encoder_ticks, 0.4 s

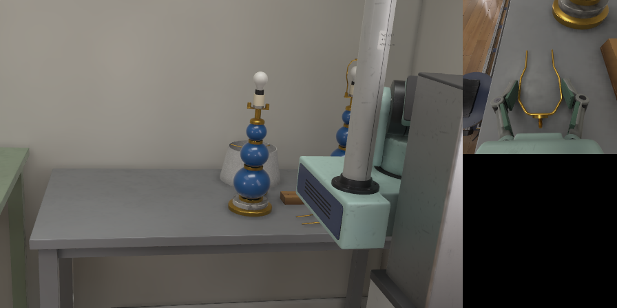R joints 21 61 98 98 45 -88 53, 578 -35 735, -3 77 -64, 100 4 0, 75. Torso joints 706. Base. Camera -983 609 1412, 94 -20 -29, -18 -98 7
2291,2745,98,98,2556,1047,2655,75,706,0,0,2048

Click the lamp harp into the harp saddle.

2262,2796,86,86,2498,1044,2653,65,706,0,0,2048
